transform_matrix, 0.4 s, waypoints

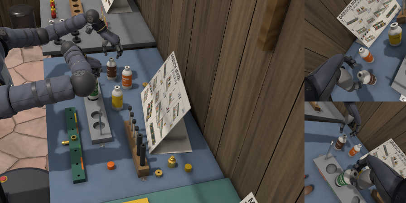R 475 111 159, 0 0 -100, 94 34 0, 16, tips 15 29 124, 24 61 126, 6 59 125, -10 42 56, -22 42 51. L 608 293 153, 0 0 -100, -87 49 0, 49, tips 15 -15 125, 24 -79 126, 6 -79 125, -10 -40 66, -22 -39 60. Base. Camera 315 -1221 1129, 26 72 -64, 96 -29 5
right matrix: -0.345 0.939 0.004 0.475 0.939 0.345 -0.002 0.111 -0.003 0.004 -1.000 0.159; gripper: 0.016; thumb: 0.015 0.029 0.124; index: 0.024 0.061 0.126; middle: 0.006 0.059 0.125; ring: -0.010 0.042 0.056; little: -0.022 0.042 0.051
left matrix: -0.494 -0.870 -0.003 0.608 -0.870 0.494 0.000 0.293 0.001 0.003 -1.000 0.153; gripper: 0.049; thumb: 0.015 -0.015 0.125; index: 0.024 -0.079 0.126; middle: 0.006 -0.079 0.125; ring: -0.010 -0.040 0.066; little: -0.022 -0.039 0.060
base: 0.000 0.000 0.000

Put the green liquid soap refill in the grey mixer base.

right matrix: -0.344 0.939 0.004 0.473 0.939 0.344 -0.002 0.111 -0.003 0.003 -1.000 0.149; gripper: 0.001; thumb: 0.017 0.053 0.117; index: 0.022 0.048 0.121; middle: 0.005 0.050 0.121; ring: -0.010 0.043 0.056; little: -0.021 0.041 0.051
left matrix: -0.494 -0.870 -0.003 0.608 -0.870 0.494 0.000 0.293 0.001 0.002 -1.000 0.153; little: -0.021 -0.039 0.060
